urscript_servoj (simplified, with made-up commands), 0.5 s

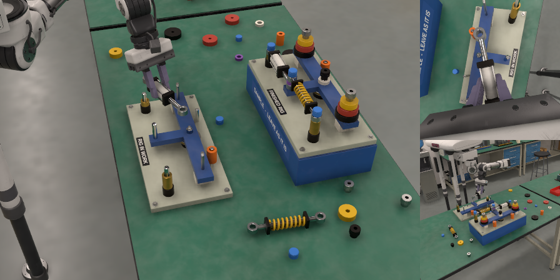R joints -46 94 74 137 80 77 -10, 542 -203 953, 5 -37 -93, -99 -13 0, 27. Torso joints 587. Base. Camera 87 -1273 1837, 36 64 -67, 87 -49 -1
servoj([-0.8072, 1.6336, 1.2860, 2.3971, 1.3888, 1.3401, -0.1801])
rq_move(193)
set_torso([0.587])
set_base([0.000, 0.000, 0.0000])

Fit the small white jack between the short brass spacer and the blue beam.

servoj([-0.9255, 1.5104, 1.3326, 2.4247, 1.3116, 1.4108, 0.3122])
rq_move(255)
